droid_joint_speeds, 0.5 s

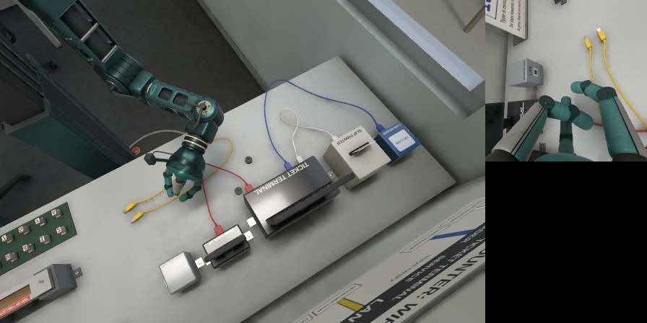R joints 57 12 83 -80 -86 -112, 104 -418 109, -62 -26 -74, 47 63 -62, 27, tips 0 30 107, 16 9 152, -16 9 153. Torso joints 735. Base. Camera 202 -677 798, 15 34 -93, 87 -49 -5

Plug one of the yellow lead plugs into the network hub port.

[0.18, -0.06, 0.07, 0.02, -0.35, 0.41, 0.81, 0.000, 0.000, 0.000, 0.000, 0.000, 0.000, 0.000, 0.000, 0.000, 0.000, 0.000, 0.000, 0.000]
